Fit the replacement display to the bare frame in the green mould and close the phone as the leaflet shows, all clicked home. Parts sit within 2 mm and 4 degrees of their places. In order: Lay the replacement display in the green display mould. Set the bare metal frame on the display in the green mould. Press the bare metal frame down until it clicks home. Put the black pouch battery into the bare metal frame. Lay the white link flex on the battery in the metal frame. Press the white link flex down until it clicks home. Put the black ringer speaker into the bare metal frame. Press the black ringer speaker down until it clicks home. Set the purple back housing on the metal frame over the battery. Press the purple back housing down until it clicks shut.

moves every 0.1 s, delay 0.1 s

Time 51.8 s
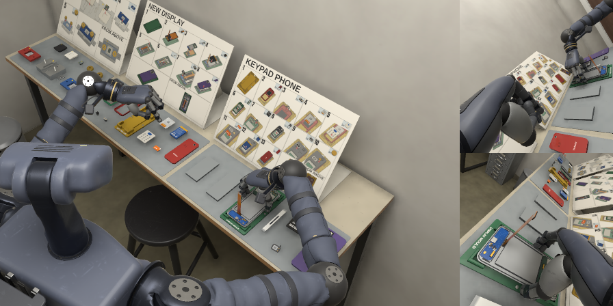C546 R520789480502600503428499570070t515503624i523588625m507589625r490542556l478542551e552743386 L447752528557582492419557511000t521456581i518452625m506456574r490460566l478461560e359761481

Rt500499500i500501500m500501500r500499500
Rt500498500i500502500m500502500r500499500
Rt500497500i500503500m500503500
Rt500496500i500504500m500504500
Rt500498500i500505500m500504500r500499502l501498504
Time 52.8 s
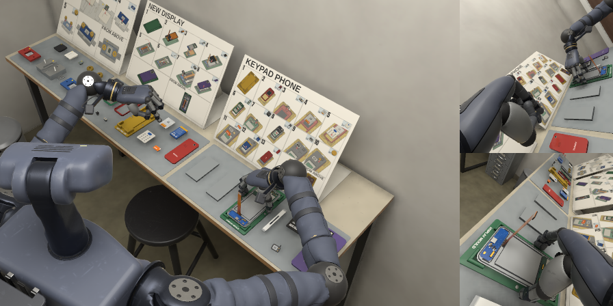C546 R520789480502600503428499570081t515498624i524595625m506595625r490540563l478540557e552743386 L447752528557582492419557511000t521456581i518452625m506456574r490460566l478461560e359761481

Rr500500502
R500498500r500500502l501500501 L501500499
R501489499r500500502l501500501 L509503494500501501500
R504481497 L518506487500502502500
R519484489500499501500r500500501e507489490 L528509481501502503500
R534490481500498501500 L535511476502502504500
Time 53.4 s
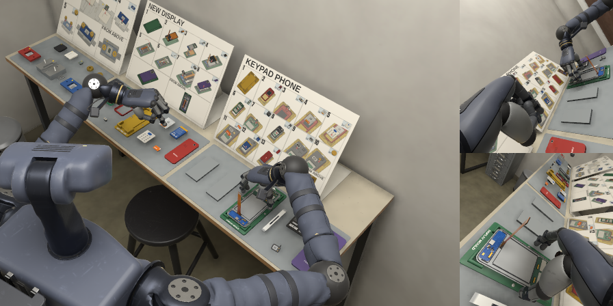C546 R521783479502600503428499569081t515499624i524595625m506595625r490540566l479540559e552741386 L452754525555583492418556513000t521456581i518452625m506456574r490460566l478461560e360762481

R542496476499498501500 L540512473502503505500
R544499475499497502500 L541513472501503505500
R543499476499497502500 L540513473501503504500
R539498478499498501500 L539513474501504504500
R530499482500498500500 L540513473501504504500
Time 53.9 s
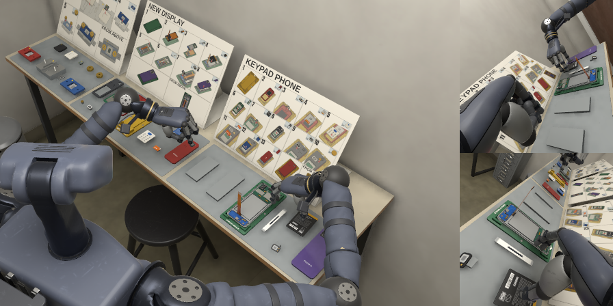C546 R544781466499600502425498566081t515499624i524595625m506595625r490540566l479540559e556739375 L474762510547588491414548519000t521456581i518452625m506456574r490460566l478461560e372765482

R521500488500498500500 L540514472501503504500
R511500494 L540513473501503505500
L540513473501503505500
L540513473501503504500
L539513473502503504500
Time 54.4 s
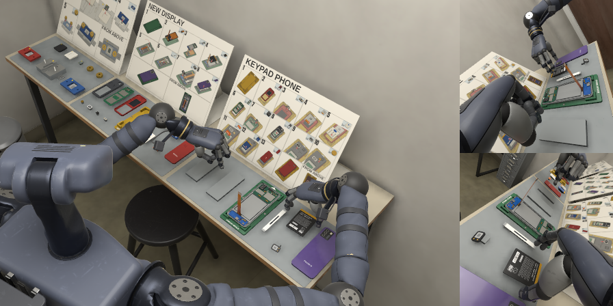C546 R552781462498600502423498564081t515499624i524595625m506595625r490540566l479540559e557738371 L496769495538592489412540526000t521456581i518452625m506456574r490460566l478461560e389766481

L537515474502502503500
L533517476501502503500
L526519479
L520519482
L515518485
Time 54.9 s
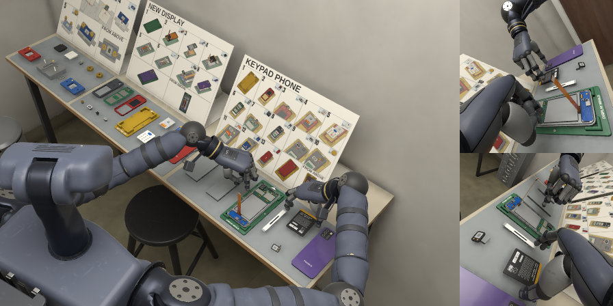C546 R552781462499600502423498564081t515499624i524595625m506595625r490540566l479540559e557738371 L514779482532594489411534530000t521456581i518452625m506456574r490460566l478461560e405766477

L511514489
L506508494
L502503498
hold
hold
R501507501t500506500i500495500m500495500 L500506500
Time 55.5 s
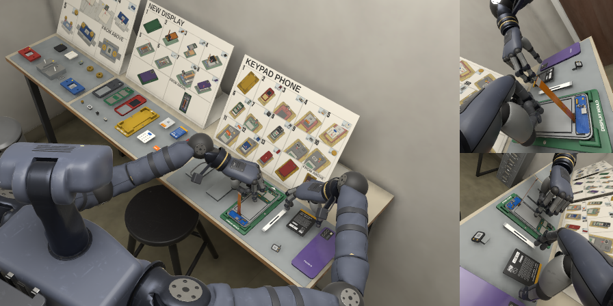C546 R552781462499600502423498564081t515499624i524595625m506595625r490540566l479540559e557738371 L518784478533594489411534530000t521456581i518452625m506456574r490460566l478461560e408768473

R502514502t500507500i500494500e499502502 L500512500
R501517502t500507500i500494500m500495500 L501515500
R501514502t500503500i500498500m500499500 L501514501
R500512501t500507500i500496500m500497500r500500499 L500517501
R501510501t500501500i500498500r500500501 L500522501i499499500
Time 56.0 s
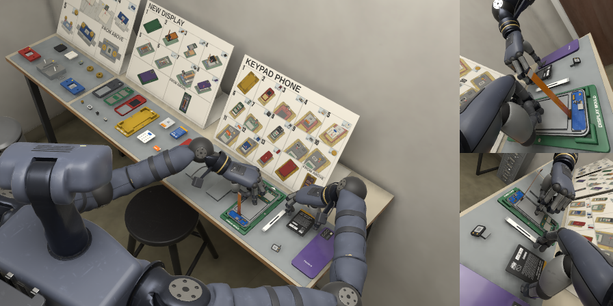C546 R552787462499600502423498564067t515506624i524588625m506589625r490540566l479540559e556740372 L518788478534593489411536529000t521456581i518453624m506456574r490460566l478461560e408770472

L500522501
Rr500500501 L500520502i499498501
L500512502
L500502502
L501492501
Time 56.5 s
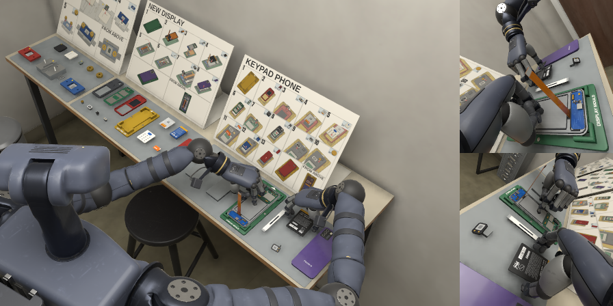C546 R552790462499600502423498564064t515508624i524586625m506587625r490540566l479540559e556741373 L518788478535593489412536530000t521456581i517452624m506456574r490460566l478461560e408770472

L501485501
R499499499500501500500 L500487500
Li500499500
hold
hold
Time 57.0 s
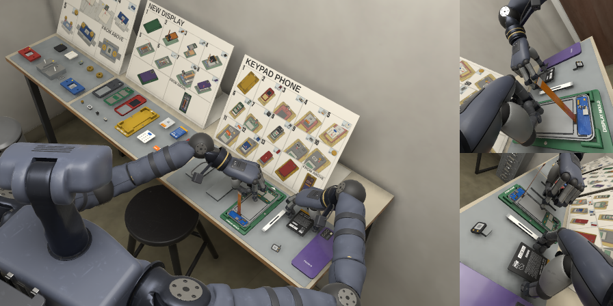C546 R552790462499600502424498565064t516507624i524586625m506587625r490540566l479540559e556741372 L518784478533594489411535530000t521456581i517453624m506456574r490460566l478461560e409768473

Rt499505500i500495500m500496500 Li500498501
R500500500t499506500i500494500m500495500 Li500498501
Rt500506500i500494500m500495500
Rt500501500i500499500m500500501
Rt500505500i500498500m500499500r500500499
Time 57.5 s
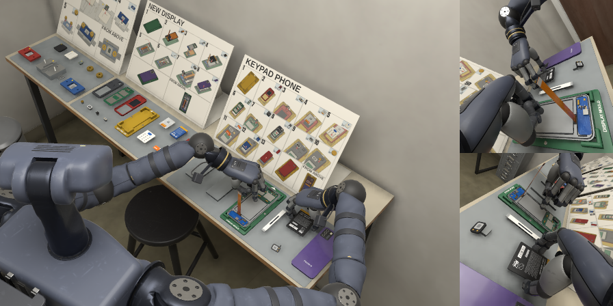C546 R552790463498600502424498565056t515511624i524582625m506583626r490540566l479540559e556741372 L518784479533594489411535530000t521456581i518452625m506456574r490460566l478461560e409768473

Rt501509500i500496500m500497499r500500497l500500497
L498499501
R500499500t501509500i499494500m500496500r500500497 L493494506500498499500
R499496500m500496500r500500497l501501498 L487488512499497498500e485498508
R498487500r500500497l501501498 L479481518499496496500
R495478502t500509499r500500497l501501498 L473476522499495495500
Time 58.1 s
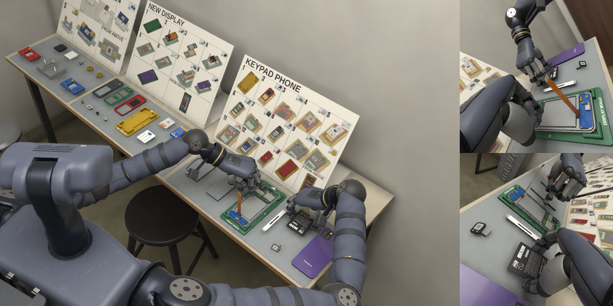C546 R552789462498600502424498565054t515512625i524581626m506582625r490540562l479540555e556741372 L515780482535593490411537526000t521456581i518452625m506456574r490460566l478461560e406768475

R479481508r500500497l500500498 L469477518499492493500
R462490515500501500500 L467481510499489491500
R452496519500502500500r500501497l500500498e498499512 L469488501499488491500
R450498520500503500500 L473493493500487491500
R451499519500503500500 L475494490500486491500
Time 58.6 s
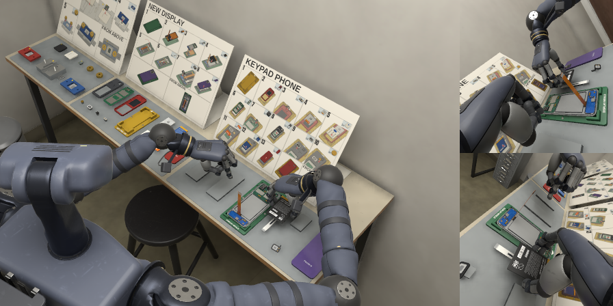C546 R535782469499600502425498567054t515513624i523581626m506582625r490541558l479541552e556739375 L498770488550587497414550509000t521456581i518452625m506456574r490460566l478461560e387773476

R455501517500502501500r500501499l500501499 L475494489500487491500
R466505513 L475495489500487491500
R479508508500501500500 L476495490500487491500
R491506503r499502499 L477495490500487491500
L479495490501488492500
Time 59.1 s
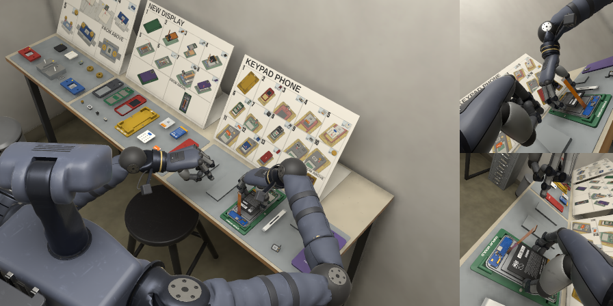C546 R517784476499600501428498569054t515513624i523581626m506582625r490542556l478542551e553741384 L485766483564576512425565488000t521456581i518452625m506456574r490460566l478461560e370784463

R500500500 L483496492501491494500
L488498495500494496500
L494499498500497498500
hold
hold
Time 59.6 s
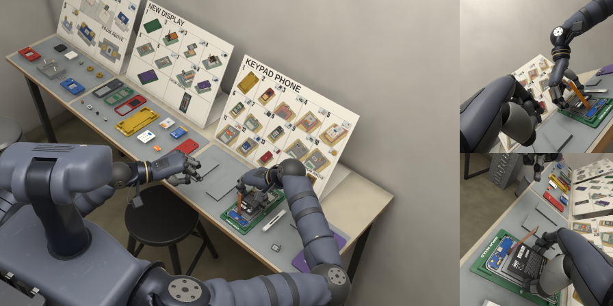C546 R517784477498600501428498569054t515513624i523581626m506582625r490543556l478542551e553742384 L478764480568570521433571480000t521456581i518452625m506456574r490460566l478461560e365791450

hold
R499504498
R498508496500501500500
R499507497
hold
hold
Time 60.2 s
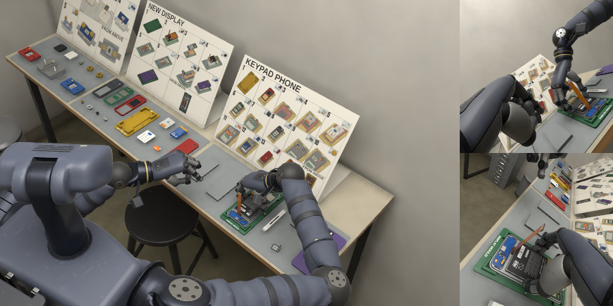C546 R516787476498600501428498570054t515513624i523581626m506582625r490543556l478542551e553743383 L479765480568571521432571480000t521456581i518452625m506456574r490460566l478461560e365791450

hold
Rt500505500i500497500m500498500
Rt500501500i500500501m500499500
Rt500498500i500501500m500501500
Rt500497500i500503500m500503500
Rt500496500i500504499m500504500
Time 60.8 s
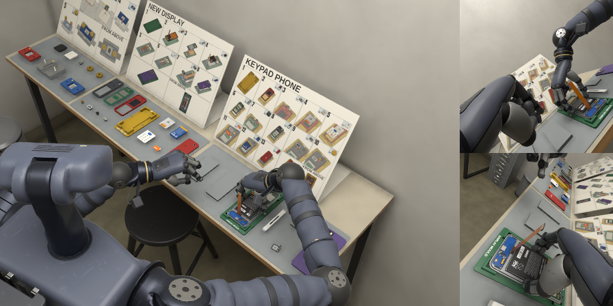C546 R517787476498600501428498570057t515511624i524583626m506583626r490543556l478542551e553743383 L478765480568571521432571480000t521456581i518452625m506456574r490460566l478461560e365791450

Ri500503500
Ri500501500m500504500
Rm500504500
Rm500504500
hold
Rm500499500r500499502l500499501
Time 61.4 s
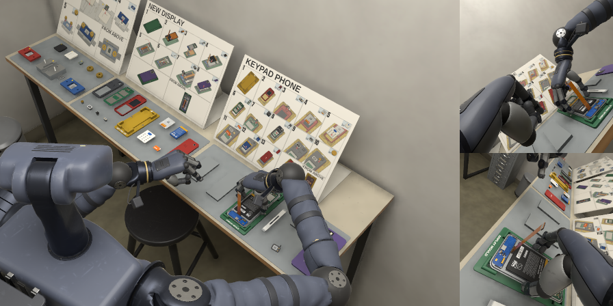C546 R517787476498600501428498570064t515508625i524586626m506587625r490543556l478542551e553743383 L479765480568571521432571480000t521456581i518452625m506456574r490460566l478461560e365791450

Rr500498506l501498505
Rm500498500r500499504l500498504
R501496499r500499506l501498504 L505501496500499500500
R502488499r500499505l501499503 L514502491500498500500
R509485495 L524504485500498500500
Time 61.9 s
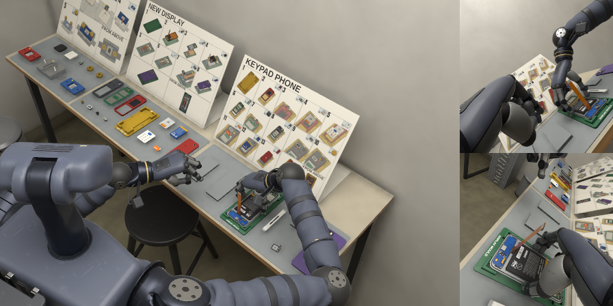C546 R517786476498600501428498570063t515508625i524586626m506586625r490541561l478539556e553742383 L479765480568571521432571480000t521456581i518452625m506456574r490460566l478461560e366792449

R521488487l500500502 L531506481500497500500
R529492482r500500501e508491480 L535506478500496500500e535508482
R531494481499500499500l500500501 L536505477500496500500e530503491
R527496484 L531504481500497500500e525500496
R520497489 L523504486500498500500e519499498
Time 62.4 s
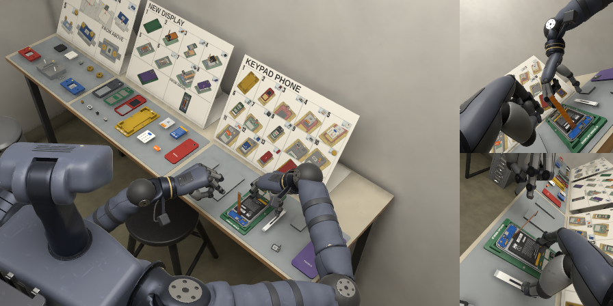C546 R528781469499600501428499570063t515508625i524586626m506586625r490540566l478539559e556738376 L496768470566571525434571476000t521456581i518452625m506456574r490460566l478461560e383796441

R511498493 L514502490500498500500e511499500
L506501495
R500499500
hold
R500500500
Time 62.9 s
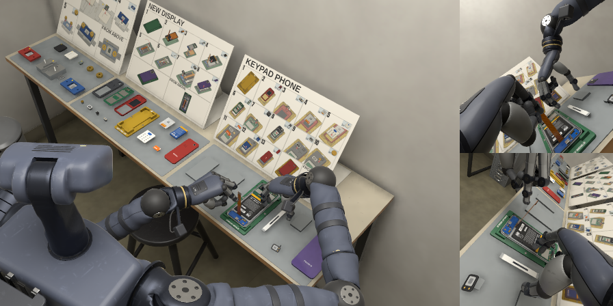C546 R534780465499600501428499570063t515508625i524586626m506586625r490540566l479539559e557737372 L503769465565571527434571474000t521456581i518452625m506456574r490460566l478461560e389796440

hold
hold
Rt500498500i499503500m500495499
Rt500492500i496510500m499478490
Rt501485500i494516499m499465472
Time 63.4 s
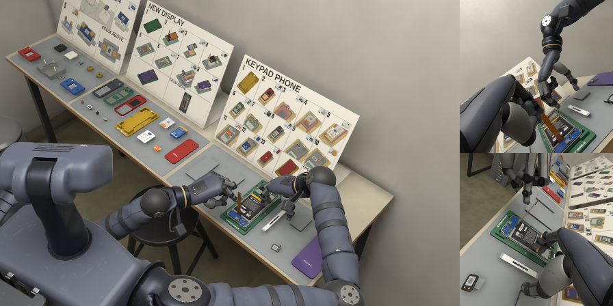C546 R534780465499600501428499570063t515507625i523587626m506585625r490540566l479539559e557737372 L503769465565571527434571474000t521456581i518452625m506456574r490460566l478461560e389796440

Rt500484499i493515498m500467460
Rt500489498m503482463
hold
hold
Rm500500497
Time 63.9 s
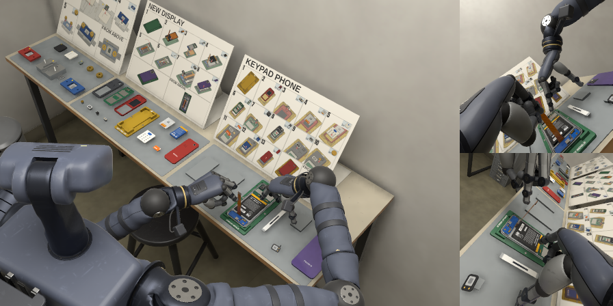C546 R534780465499600501428499570071t515489623i515605624m506544577r490540566l479539559e557737372 L503769465565571527434571474000t521456581i518452625m506456574r490460566l478461560e389796440

Rt500508501i500496501 L501500501
Rt500515501i500489502 L506498507e502495514
Rt500515498i500488501 L511497514500501500500e504490526
R500500501t500512493i500487495 L514499518e507489523
Rt501512485i500489490 L515501518e509492515
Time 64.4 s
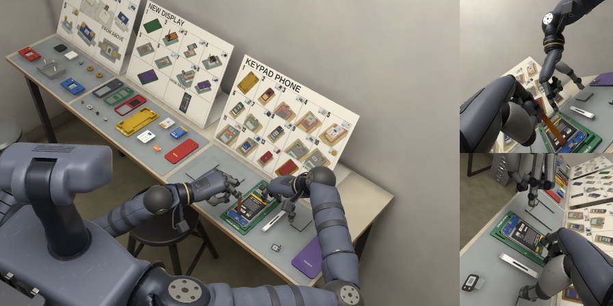C546 R534780465499600501428499570052t515502624i515595626m507544574r490540566l479539559e557737372 L506768468566571526434571474000t521456581i518452625m506456574r490460566l478461560e390794446

Rt501510485i501488483 L516503516e510494510
Rt501511490i501490487 L516506515e509495507
Rt501514496i501490493 L515510516e508495505
Ri501490499 L513513516e506496504
Rt501508499i501488500 L512515513e505498502
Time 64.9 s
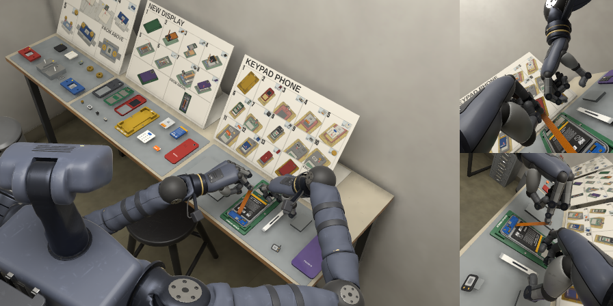C546 R534779465499600501428499570023t516521607i516575608m507544574r490540566l479539559e557737372 L514771478566571526434571474000t521456581i518452625m506456574r490460566l478461560e395790452

Ri501495500 L511517511e504499501
Rt501503500i501496500 L510519510e503500500
R500500500t499496500 L508520508e502500498
R500503500t499497499i500495498m500500498r500500499l500501499 L505517505e501501497
R500507500500499500500t500501500i499500500m499500500r500500501l500501501 L502515503e500502496
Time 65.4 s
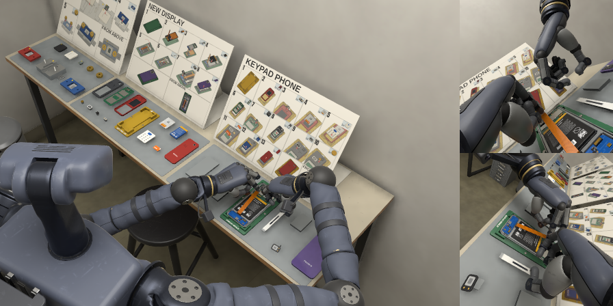C546 R534780465499600501428499570010t517529606i518564608m507544574r490540566l479539559e557737372 L520781484566571526434571474000t521456581i518452625m506456574r490460566l478461560e398789453

R500509501t500502499i500499499r500500499l501500500 L501512502e499502497
R500509501t501502501i500501501m500500501r500500501l501500501 L501509502e500502497
R500509501t501500500i500499500 L501509501e500502497
R500509501t500503499i500496499m500500498r500500498l500500499 L500507500e499501498
R500509501t500501500i500499500m500500501r500500499l500500501 L496498496e496501499
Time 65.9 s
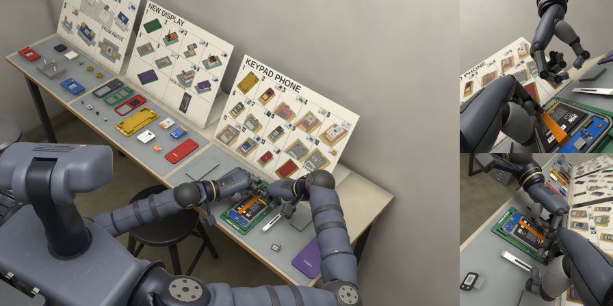C546 R534784466499600501428499569009t518529606i518563608m506544574r490540566l479539559e556739373 L521787485566571526434571474000t521456581i518452625m506456574r490460566l478461560e398790451

R500509501i500501501m500500501r500500501l500500501 L491490493
R501509500500500499500t500500501r500500501l500500501 L489485493
R500508500i500501500 L490484494
L494490496
R500501500 L498496498
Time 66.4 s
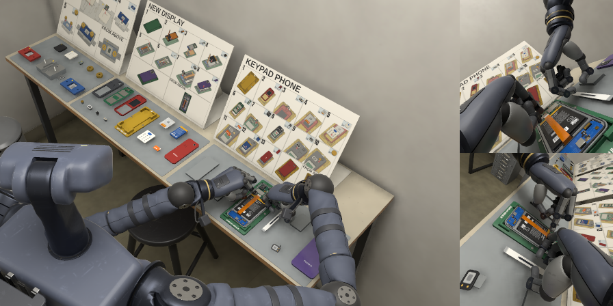C546 R534789466500600501428500569007t518531607i518563608m506543574r490540566l478539560e556741373 L517782482566571526434571474000t521456581i518452625m506456574r490460566l478461560e395791451

hold
hold
R500503500501500501500 L492498494
R500507500502500503500 L483496488
R500508500502500503500 L476495483
